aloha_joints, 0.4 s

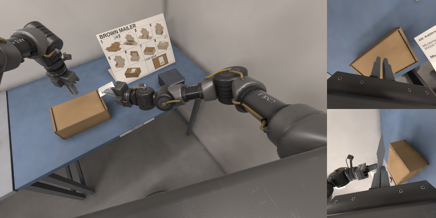R joints 64 13 -104 82 14 -20 -19, 629 113 994, 59 76 -27, -17 -21 -96, 0. L joints 93 9 -135 40 -59 35 -84, 690 272 974, 0 -1 -100, -55 -83 1, 8. Torso joints 845. Base. Head -14 55. Camera 121 -19 1529, 55 -14 -82, -24 -97 0
[1.616, 0.156, -2.357, 0.697, -1.037, 0.609, -1.463, 0.07, 1.116, 0.227, -1.808, 1.431, 0.242, -0.345, -0.326, 0.00, 0.845, 0.000, 0.000, 0.000, -0.246, 0.967]

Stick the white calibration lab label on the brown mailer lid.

[1.615, 0.148, -2.365, 0.692, -1.038, 0.606, -1.460, 0.08, 1.069, -0.069, -1.797, 1.168, 0.233, -0.377, -0.324, 0.04, 0.845, 0.000, 0.000, 0.000, -0.247, 0.967]
